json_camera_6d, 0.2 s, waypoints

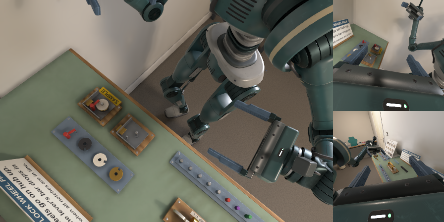R -83 -220 417, 45 87 -20, -86 36 -37, 110. L 130 37 443, -83 -45 34, 53 -83 18, 110. Base. Camera 745, 12 -38 -92
{"right": {"position": [-0.083, -0.220, 0.417], "rotation": [0.248, -0.338, -0.908, -0.859, 0.356, -0.367], "gripper": 0.110}, "left": {"position": [0.130, 0.037, 0.443], "rotation": [-0.195, -0.330, -0.924, 0.527, -0.830, 0.185], "gripper": 0.110}, "base": [0.000, 0.000, 0.000]}

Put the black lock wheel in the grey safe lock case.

{"right": {"position": [-0.083, -0.220, 0.417], "rotation": [0.247, -0.338, -0.908, -0.859, 0.357, -0.367], "gripper": 0.110}, "left": {"position": [0.129, 0.038, 0.443], "rotation": [-0.195, -0.329, -0.924, 0.526, -0.830, 0.184], "gripper": 0.110}, "base": [0.007, 0.062, -0.104]}
